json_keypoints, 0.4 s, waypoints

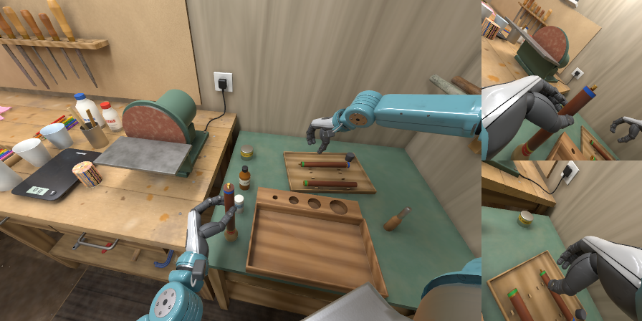R 517 -471 168, 0 -4 -100, 100 -7 0, 36, tips 15 21 124, 21 72 125, 4 72 125. L 395 -100 184, 34 -94 -9, -94 -35 0, 19, tips 16 -28 124, 22 -62 126, 4 -63 125. Base. Head -22 44. Camera 133 -31 600, 67 -27 -69, -38 -93 0
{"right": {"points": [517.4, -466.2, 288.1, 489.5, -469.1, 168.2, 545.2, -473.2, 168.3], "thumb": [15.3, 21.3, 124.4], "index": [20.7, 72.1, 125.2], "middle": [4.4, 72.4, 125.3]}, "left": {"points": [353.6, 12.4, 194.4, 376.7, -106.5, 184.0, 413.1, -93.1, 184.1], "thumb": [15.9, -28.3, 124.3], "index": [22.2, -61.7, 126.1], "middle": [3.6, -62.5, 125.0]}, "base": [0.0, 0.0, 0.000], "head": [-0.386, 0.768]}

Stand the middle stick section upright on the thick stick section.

{"right": {"points": [549.3, -535.0, 182.2, 521.7, -541.3, 62.3, 572.6, -563.7, 64.7], "thumb": [14.8, 20.7, 124.4], "index": [20.7, 72.2, 125.2], "middle": [4.5, 72.3, 125.3]}, "left": {"points": [354.1, 12.3, 193.4, 384.0, -104.0, 182.9, 406.7, -95.7, 183.0], "thumb": [17.5, -67.5, 106.2], "index": [19.5, -33.6, 112.4], "middle": [4.9, -49.4, 118.9]}, "base": [0.0, 0.2, 0.000]}
